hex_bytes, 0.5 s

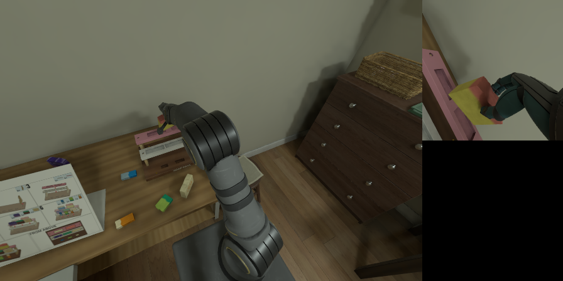R -192 515 613, 1 90 44, -59 -35 73, 26, tips 12 20 104, 20 59 105, 5 59 105. Base. Camera 735, 0 74 67, 100 0 0

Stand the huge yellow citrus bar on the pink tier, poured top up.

68D845A1C86575EA5DDCB800800800800800800800800800800800800
